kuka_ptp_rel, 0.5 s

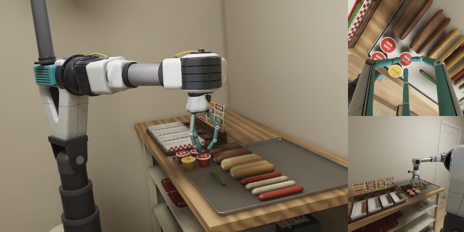R joints 97 82 -101 123 -94 83 -30, 371 -327 77, 5 0 -100, -32 -95 -2, 34, tips 0 -23 199, 20 12 200, -20 11 200. Torso joints 391. Base. Camera -560 -1188 504, 66 71 -23, 71 -69 -10

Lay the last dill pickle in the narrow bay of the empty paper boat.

PTP_REL {A1 1.27, A2 11.90, A3 -0.77, A4 -0.63, A5 0.35, A6 2.50, A7 -27.16}
SET_torso({t1 -5.6})
